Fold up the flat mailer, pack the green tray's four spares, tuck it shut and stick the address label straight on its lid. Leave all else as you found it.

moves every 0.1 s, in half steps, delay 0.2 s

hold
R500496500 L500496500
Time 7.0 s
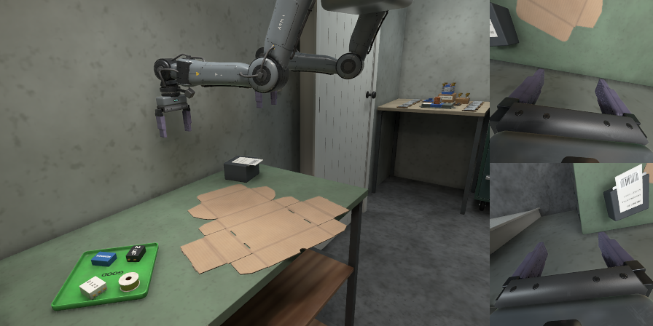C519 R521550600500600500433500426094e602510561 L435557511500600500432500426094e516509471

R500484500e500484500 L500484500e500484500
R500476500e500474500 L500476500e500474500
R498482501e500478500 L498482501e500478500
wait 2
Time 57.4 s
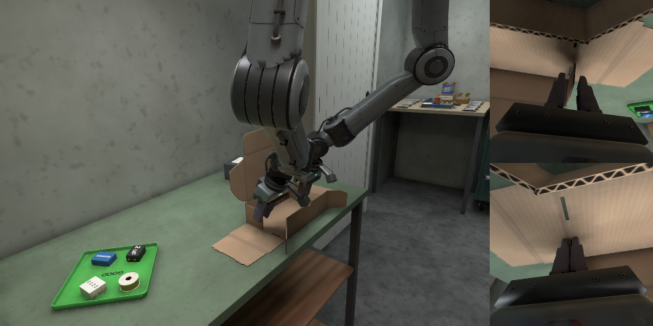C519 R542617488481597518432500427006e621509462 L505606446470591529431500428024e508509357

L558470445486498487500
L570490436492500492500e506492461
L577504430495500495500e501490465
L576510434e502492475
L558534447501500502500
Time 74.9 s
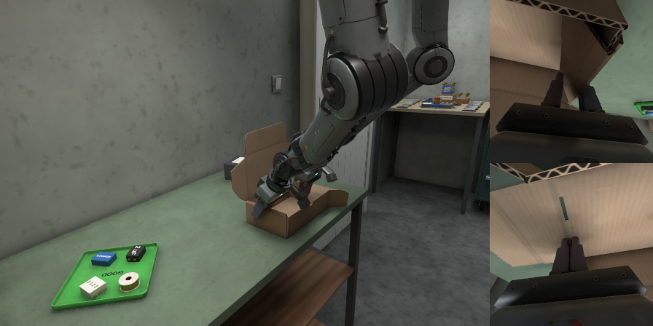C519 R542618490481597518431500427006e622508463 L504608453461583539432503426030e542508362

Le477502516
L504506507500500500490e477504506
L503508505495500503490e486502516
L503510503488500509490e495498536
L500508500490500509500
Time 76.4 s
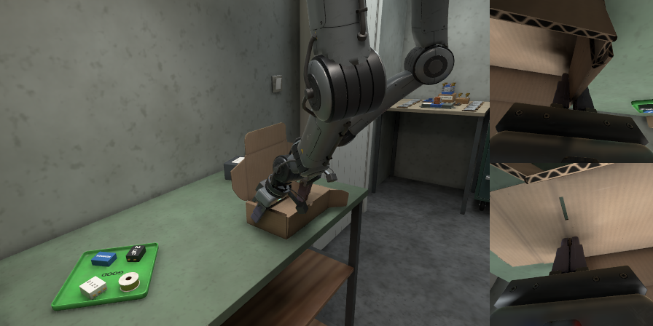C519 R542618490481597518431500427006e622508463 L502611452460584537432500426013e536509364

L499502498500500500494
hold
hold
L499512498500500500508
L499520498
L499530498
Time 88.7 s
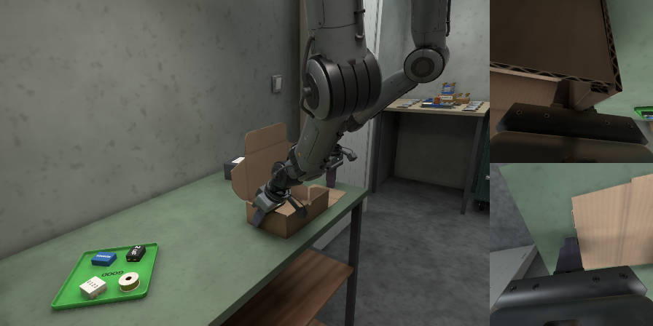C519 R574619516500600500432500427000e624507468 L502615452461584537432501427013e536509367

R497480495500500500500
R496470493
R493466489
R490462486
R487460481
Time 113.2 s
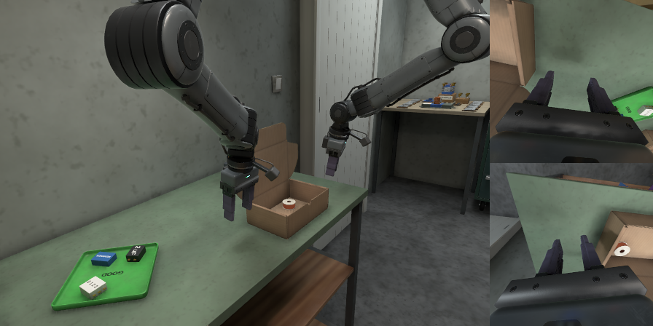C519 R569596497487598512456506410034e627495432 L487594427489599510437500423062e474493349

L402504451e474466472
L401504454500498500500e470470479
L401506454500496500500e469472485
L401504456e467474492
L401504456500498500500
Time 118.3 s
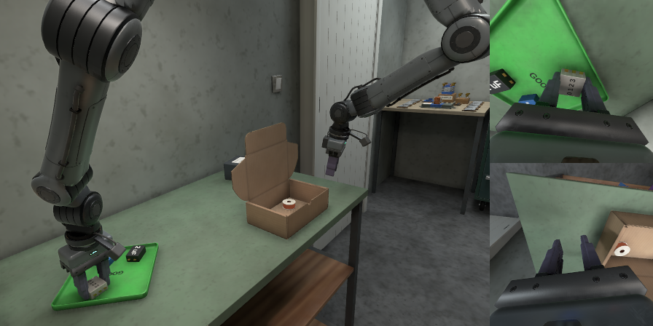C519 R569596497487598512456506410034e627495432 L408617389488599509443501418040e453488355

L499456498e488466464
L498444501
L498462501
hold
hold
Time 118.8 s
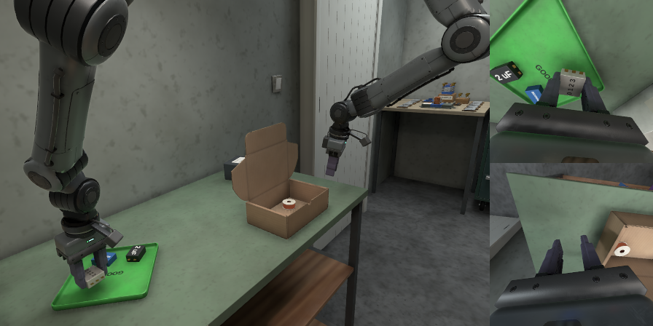C519 R569596497487598512456506410034e627495432 L407608389488599509443500418040e451481348

L500500500
L505496503
L537480515500502500500
L570464531500504500500
L588462537500506500500
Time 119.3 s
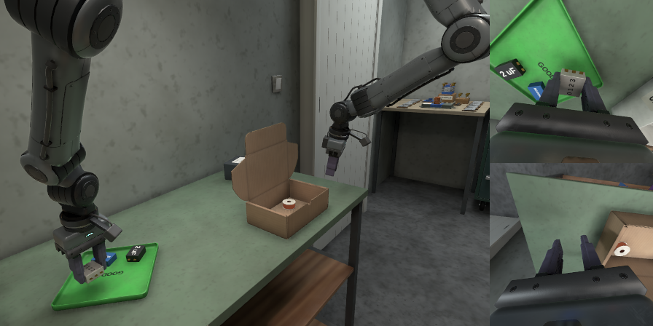C519 R569596497487598512456506410034e627495432 L408606389488599509443501418040e451480347

L589466540500506500500
L592476542500506500500
L594486543500506500500
L594494543500504500500
L596496543500504500500e527518501
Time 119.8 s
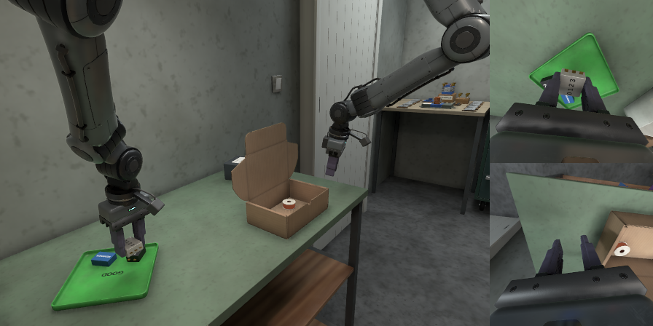C519 R569596497487598512456506410034e627495432 L431597399489599509439500421040e456475338

L596498543500506500500
L594498543502506499500
L594498543502506499500
L594498543500506500500
L595498545500506500500
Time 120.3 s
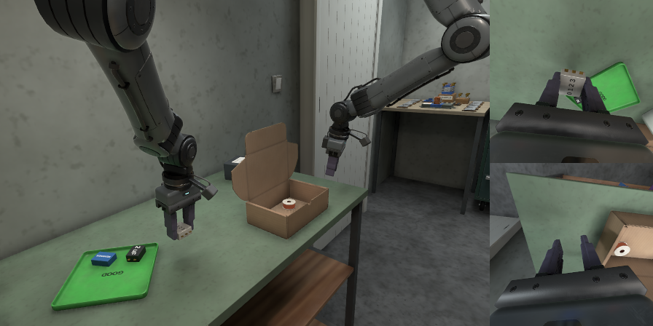C519 R569596497487598512456506410034e627495432 L458595411489599510436500424040e465481339

L593496548500504500500e520534530
L590496551500502500500
L586496558500502500500
L586496560
L583496563
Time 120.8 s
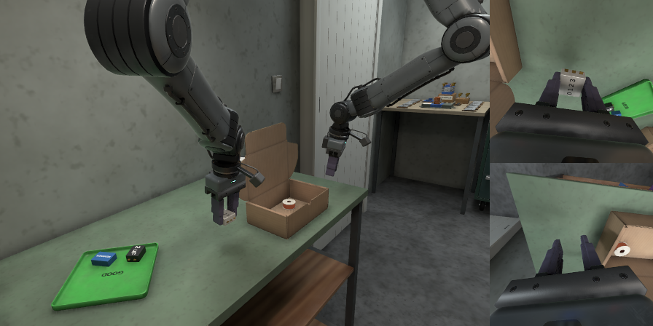C519 R569596497487598512456506410034e627495432 L484594424489599510432500426040e472490345

L578498566
L571498574
L559498584
L544506590
L531528585
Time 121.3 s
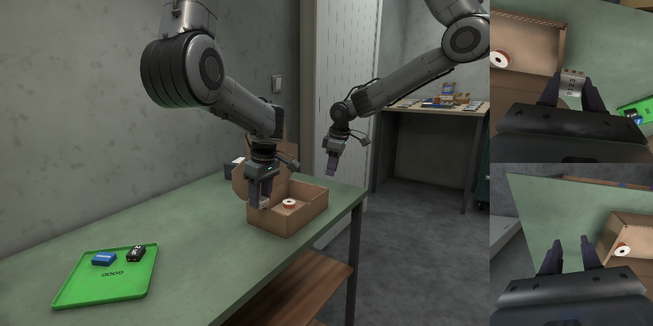C519 R569596497487598512456506410034e627495432 L506594443490599510432500427040e480502363

L521554571e544520571
L511574541
L504582514
L501572498
L499554498500500500514
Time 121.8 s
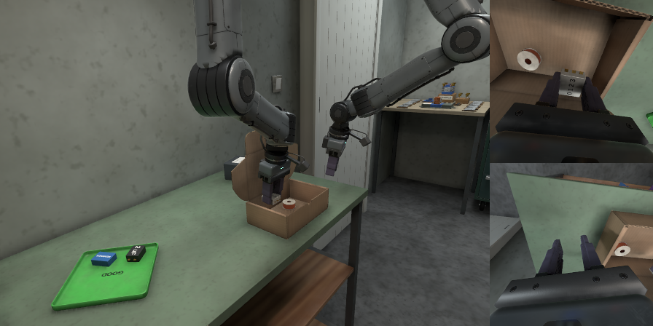C519 R569596497487598513456506410034e627495432 L515605463489599510432500427040e491509384

L498528501
L500508500
hold
hold
hold
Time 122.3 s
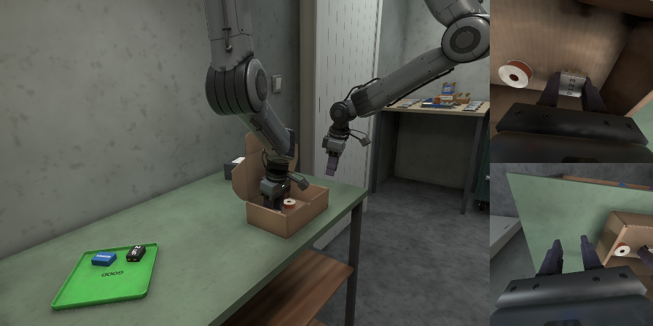C519 R569596497487598512456506410034e627495432 L515617463489599510432500427042e496510389

hold
hold
L500454500
L499410496
L494404477500504500500
L486418456500510500500
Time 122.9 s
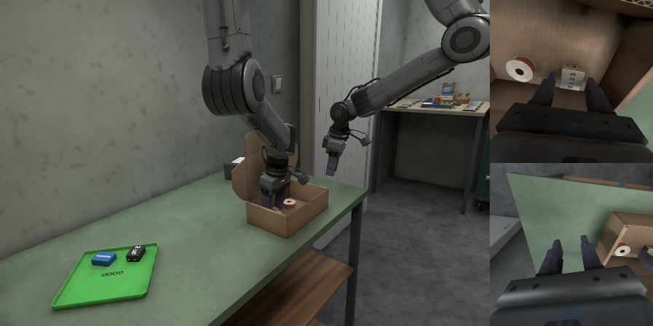C519 R569596497487598512456506410034e627495432 L515610463489599510432500427054e495510387

L477446430500516500500e433476429
L468474411500522500500
L453490407500526500500
L439498417500526500503
L427502426500524500500
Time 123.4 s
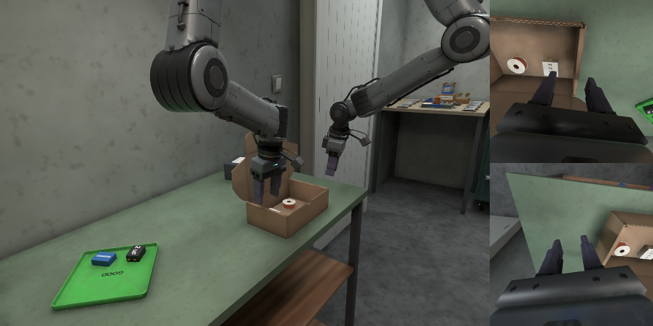C519 R569596497487598512456506410034e627495432 L509594446491599512422501437054e479504369

L419502435500524500500
L414504440500524500500e448452452
L411504447500524500500e443454465
L406504459498524501500e445458479
L402506472500524500500
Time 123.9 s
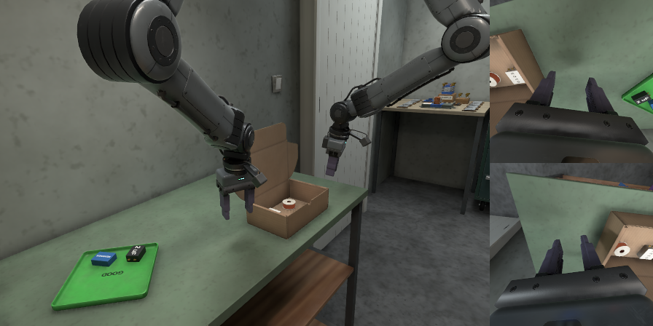C519 R569596497487598512456506410034e627495432 L487595427494599514409500458057e466491349

L397506486500524500500
L397506492500522500500
L396506497500522500500
L398506496498524501500
L396506497500524500500
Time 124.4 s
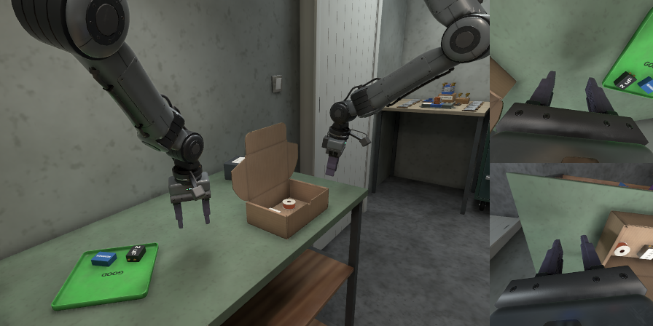C519 R569596497487598512456506410034e627495432 L459596421497599515402500480057e452481348

L396506497500524500500
L395504495500524500500
L402508497500522500500
L427524497500516500500
L454536498500510500500
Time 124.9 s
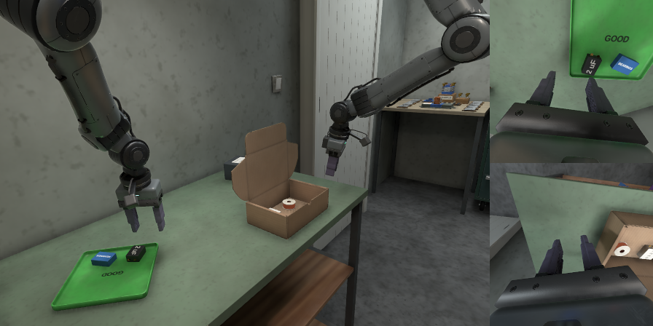C519 R569596497487598512456506410034e627495432 L430598420500599515400500503057e441477354

L479526499
L494508500499502502500
hold
hold
hold
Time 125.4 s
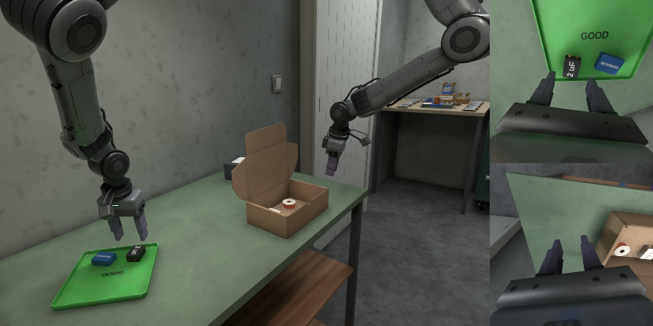C519 R569596497487598512456506410034e627495432 L421603420501599514401500510057e439480360

hold
L499534498500496500503
L499566498
L504566501500498500500
L498546501
L498522499
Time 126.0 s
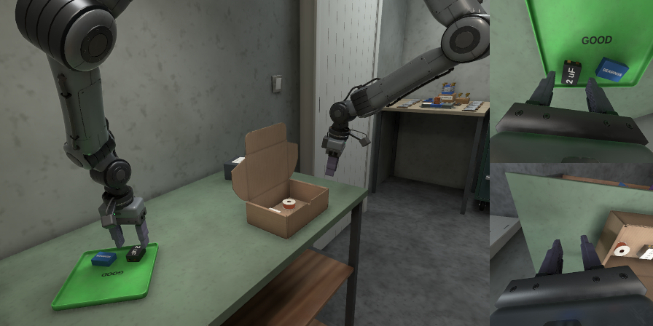C519 R569596497487598512456506410034e627495432 L421611419501599514400500508060e442485364

L500506500
hold
L500500500500500500497
hold
hold
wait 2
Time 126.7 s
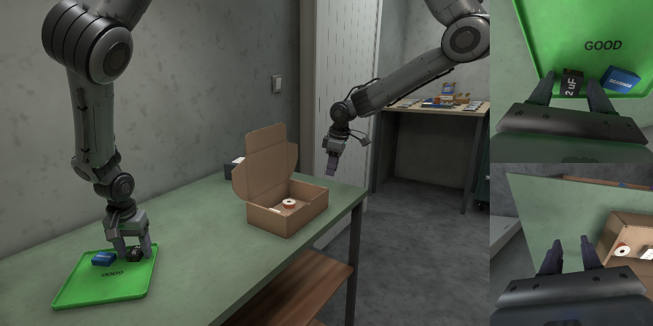C519 R569596497487598512456506410034e627495432 L421617419501599514400499508060e444489368

L499500498500500500497
hold
L500500500500500500497
hold
L500500500500500500497
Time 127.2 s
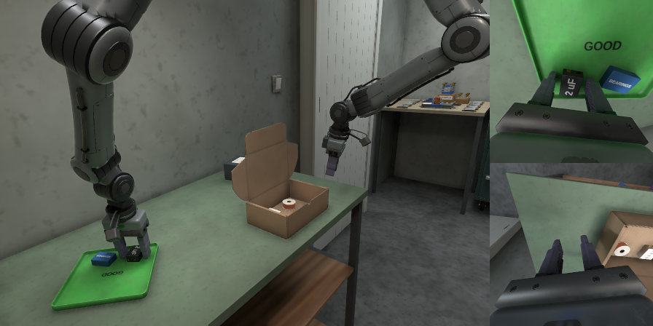C519 R569596497487598512456506410034e627495432 L421617419501599514400499508054e444489368

hold
L500500500500500500497
hold
L500500500500500500497
hold
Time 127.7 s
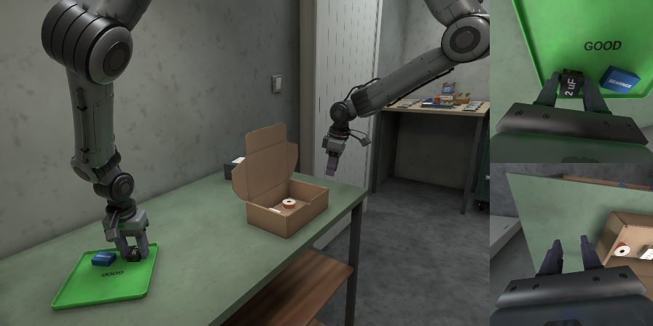C519 R569596497487598512456506410034e627495432 L421617419501599514400499508045e444489368

L500500500500500500497
hold
L500500500500500500497
hold
L500500500500500500497
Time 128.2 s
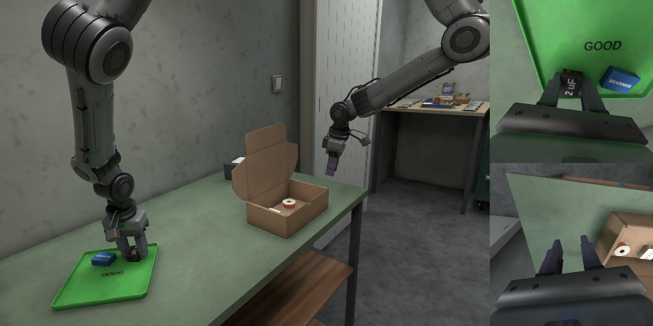C519 R569596497487598512456506410034e627495432 L421617419501599514400499508039e444489368

hold
L500500500500500500497
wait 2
L500498500
L500488500
L500474500500500500497
L499456498
L500444500
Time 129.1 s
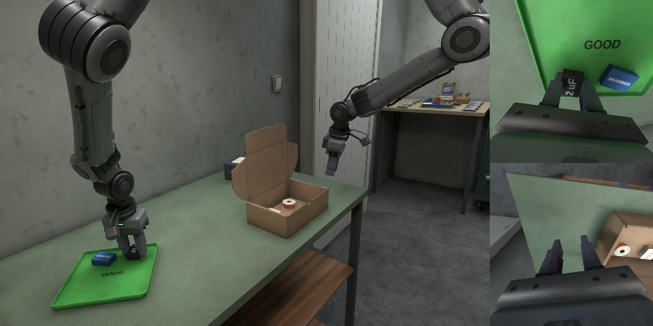C519 R569596497487598512456506410034e627495432 L421615419500599514400499508034e444488368

L500462500
hold
hold
hold
L532480502500484500500
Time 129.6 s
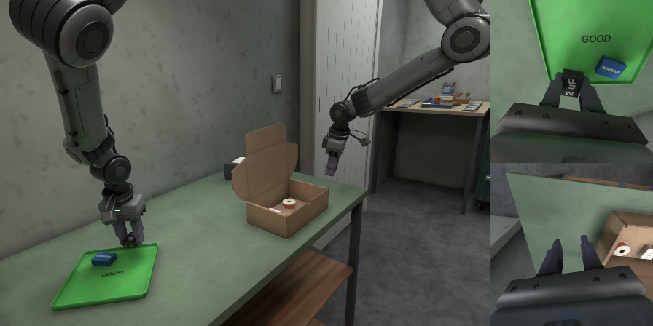C519 R569596497487598512456506410034e627495432 L421606419500599514400499508033e441482361

L565460503500468500500
L579458500500464500500
L577464502502464499500e517486462
L580476506502464499500
L584488505500464500500
